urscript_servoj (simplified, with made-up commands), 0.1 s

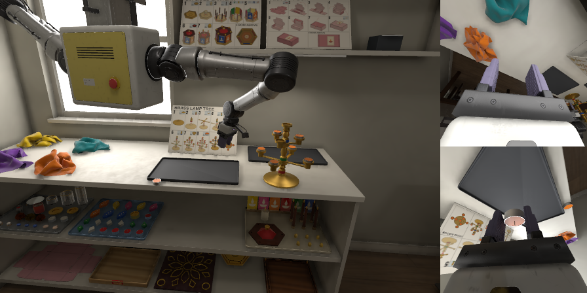R joints 40 90 -83 135 64 -47 -26, 256 -357 178, 7 25 -96, -97 25 0, 37. L joints 8 126 -30 134 106 -52 -117, 290 460 382, 0 0 -100, 60 -80 0, 52. Torso joints 581. Base. Camera -802 -692 570, 89 30 -35, 32 -95 1
right: servoj([0.6950, 1.5748, -1.4534, 2.3603, 1.1126, -0.8190, -0.4496])
right: rq_move(155)
left: servoj([0.1315, 2.1993, -0.5306, 2.3320, 1.8505, -0.9063, -2.0422])
left: rq_move(113)
set_torso([0.581])
set_base([0.000, 0.000, 0.0000])

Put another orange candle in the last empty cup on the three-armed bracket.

right: servoj([0.7067, 1.7353, -1.4222, 2.3447, 1.2428, -0.7480, -0.3827])
right: rq_move(166)
left: servoj([0.1300, 2.1997, -0.5292, 2.3322, 1.8496, -0.9069, -2.0408])
set_base([0.000, 0.000, 0.0001])
